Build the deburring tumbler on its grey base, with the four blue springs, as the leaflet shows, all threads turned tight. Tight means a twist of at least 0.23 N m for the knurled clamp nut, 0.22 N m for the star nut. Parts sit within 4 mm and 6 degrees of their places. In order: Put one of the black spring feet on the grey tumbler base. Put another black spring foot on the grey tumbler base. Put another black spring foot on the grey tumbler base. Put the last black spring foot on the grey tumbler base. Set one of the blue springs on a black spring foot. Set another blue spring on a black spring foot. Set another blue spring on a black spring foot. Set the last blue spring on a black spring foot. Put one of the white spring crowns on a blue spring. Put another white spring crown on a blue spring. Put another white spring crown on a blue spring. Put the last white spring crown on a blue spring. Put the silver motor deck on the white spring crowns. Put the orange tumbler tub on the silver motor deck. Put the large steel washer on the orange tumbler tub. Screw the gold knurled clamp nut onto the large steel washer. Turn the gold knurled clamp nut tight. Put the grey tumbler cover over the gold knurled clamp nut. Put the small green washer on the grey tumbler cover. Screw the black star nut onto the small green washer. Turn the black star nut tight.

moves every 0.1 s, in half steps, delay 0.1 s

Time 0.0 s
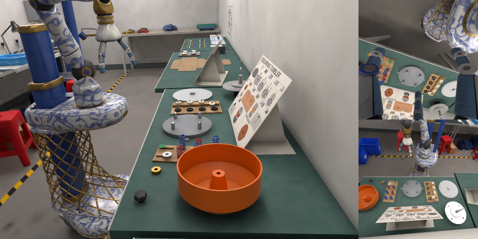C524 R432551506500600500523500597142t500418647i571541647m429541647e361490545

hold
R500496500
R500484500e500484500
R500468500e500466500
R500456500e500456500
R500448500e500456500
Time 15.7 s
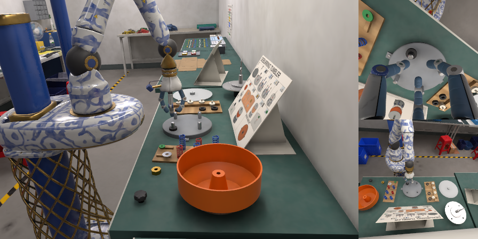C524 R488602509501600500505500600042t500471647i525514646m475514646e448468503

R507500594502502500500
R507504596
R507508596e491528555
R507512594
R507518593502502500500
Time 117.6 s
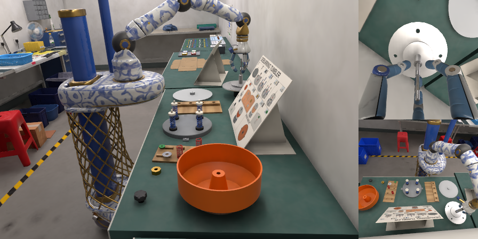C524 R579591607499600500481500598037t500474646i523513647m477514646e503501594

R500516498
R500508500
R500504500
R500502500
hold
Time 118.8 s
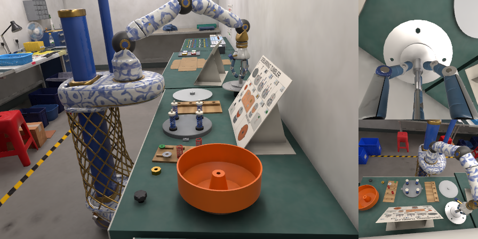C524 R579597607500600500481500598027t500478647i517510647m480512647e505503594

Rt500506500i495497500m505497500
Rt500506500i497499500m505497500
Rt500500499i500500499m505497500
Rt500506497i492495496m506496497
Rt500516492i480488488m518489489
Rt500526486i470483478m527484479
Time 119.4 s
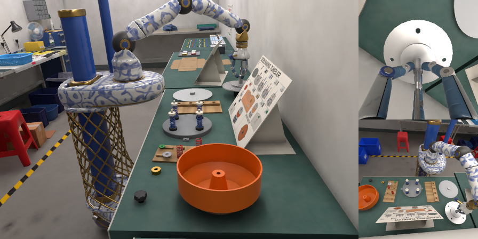C524 R579597607500600500481500598018t500482647i514508647m486509647e505503594

Rt500528483i468481474m531482475
R500498500t500525486i471483478m528483479
Rt500519490i476486484m522486485
R500494500
hold
R500492500t500521488i475485482m523485483
R500490500t500523486i472483479m526484480
R500486500t500526485i470482476m529482477
R500482500t500527484i468481475m530482476e495494507
R500476500
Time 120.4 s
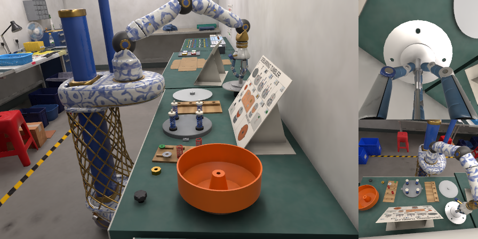C524 R579597607499600500481500598015t500484647i513507647m486508646e504503594

R498472500
R498474500
R498468500
hold
hold
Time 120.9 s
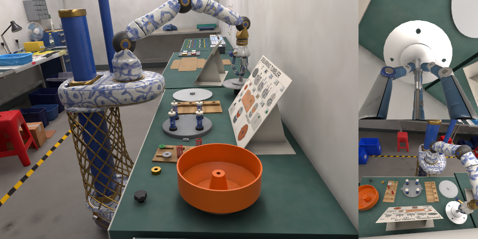C524 R579593607499600500481500598015t500484647i512507647m486509646e503501595

R500490498
hold
hold
R496488499
R495488497
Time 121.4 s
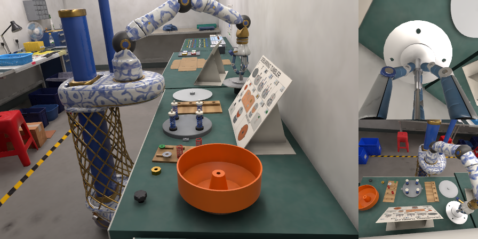C524 R579592607499600500481500598015t500484647i512507647m486508646e503501594

R493484493
R490482490
R487478484
R483476479
R476472474
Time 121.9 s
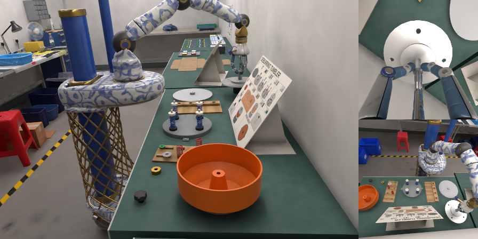C524 R577590604500600500481500598015t500484647i512507647m486508646e502498593

R474470471
R468466466i469480474m530481475
R465464460
R462460455
R459460449
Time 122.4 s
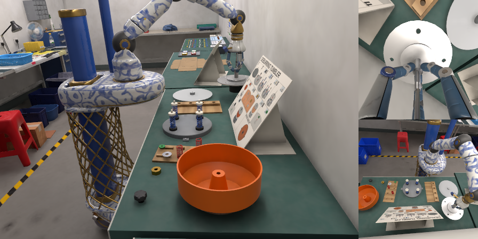C524 R569584595500600500481500598015t500484647i512507647m486508646e496488589

R454458446
R449456441
R446452437
R446452434
R443452430
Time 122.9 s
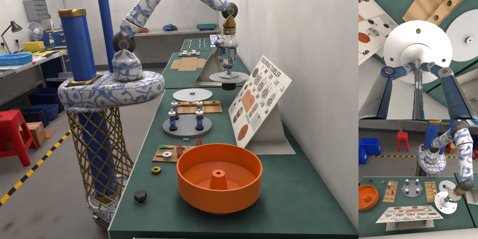C524 R556575579500600500481500598015t500484647i512507647m486508646e485476581

R438452427
R438454425
R435456423
R435456421
R435458421
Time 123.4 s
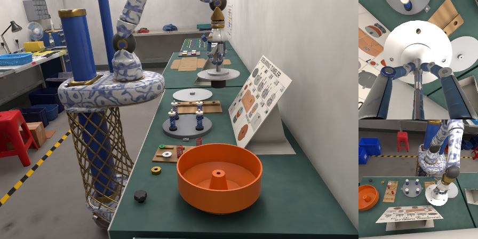C524 R540565559500600500481500598015t500484647i512507647m486508646e470466573

R435462421500498502500
R435464421
R435470421
R435476423
R440482425
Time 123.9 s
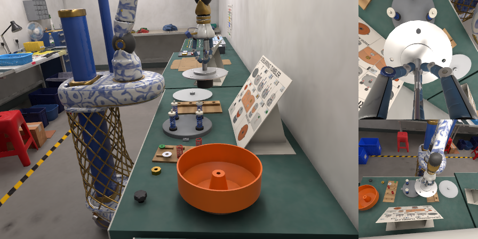C524 R522558537500600501480499598015t500484647i512507647m486508646e456461568

R442490428
R443500432
R448510437
R457522448
R465534458
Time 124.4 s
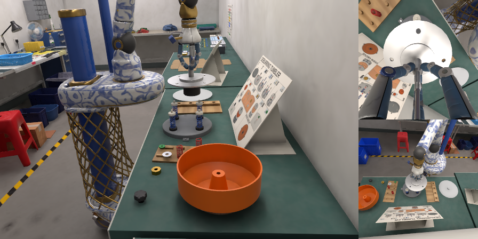C524 R507561518500600501480499598015t500484647i512507647m486508646e451460565

R476540472
R482542481i470480475
R490538490i468482474m530482476
R495532495e525510495
R498524498e524510497
